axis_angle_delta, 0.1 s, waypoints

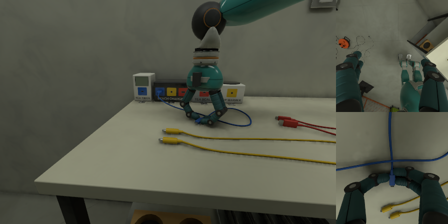R 411 -326 -1, 0 -1 -100, -96 -29 0, 7, tips 0 -13 129, 12 10 130, -12 13 130. L 521 314 336, 0 0 -100, 0 -100 0, 126, tips 0 75 145, 12 -74 147, -12 -74 147. Base. Head -34 20. Camera 168 -53 154, 78 -53 -34, -56 -83 0

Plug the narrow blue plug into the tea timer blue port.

right position: 0.0 0.0 0.1; rotation: -0.13 0.74 0.66 0.1; gripper: 0.0; thumb: 0.0 1.4 -1.0; index: 0.0 -1.2 -0.7; middle: 0.0 -1.2 -0.7
left position: 0.0 0.0 0.0
base: 0.0 0.0 0.0
head: 0.5 0.0
